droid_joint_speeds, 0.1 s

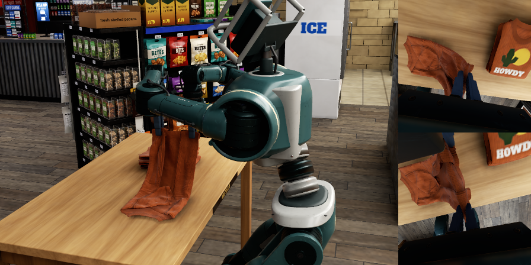R joints 91 51 -78 135 98 -98 88, 310 -162 202, 2 1 -100, -5 -100 -1, 7. L joints 96 -17 -87 56 -84 95 70, 435 -165 203, -3 0 -100, -7 -100 0, 8. Torso joints 330. Base. Camera -203 1334 688, 30 -91 -29, -95 -30 -2

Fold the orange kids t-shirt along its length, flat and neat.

[-0.03, -0.05, -0.05, 0.04, -0.13, 0.02, 0.07, 0.94, -0.04, 0.04, -0.03, 0.05, -0.02, -0.03, 0.00, 0.94, 0.000, 0.000, 0.000, 0.00]
